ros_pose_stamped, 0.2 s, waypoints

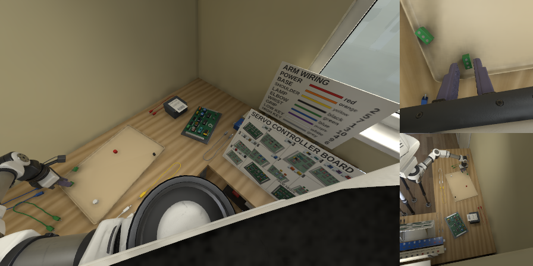R 566 545 42, 0 0 -100, -71 -70 1, 24. Base. Head -15 55. Camera 240 -19 688, 56 -15 -82, -26 -97 0
pose: {position: {x: 0.5664, y: 0.5453, z: 0.0424}, orientation: {x: 0.923, y: -0.385, z: -0.001, w: 0.003}}
gripper: {position: 0.0237}
base: {forward: 0.0000, left: 0.0000, turn_left: 0.000}
head: {pan: -0.262, tilt: 0.959}

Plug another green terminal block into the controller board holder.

pose: {position: {x: 0.5662, y: 0.5446, z: 0.0401}, orientation: {x: 0.925, y: -0.381, z: -0.002, w: -0.001}}
base: {forward: 0.0001, left: -0.0001, turn_left: 0.000}
head: {pan: -0.257, tilt: 0.947}
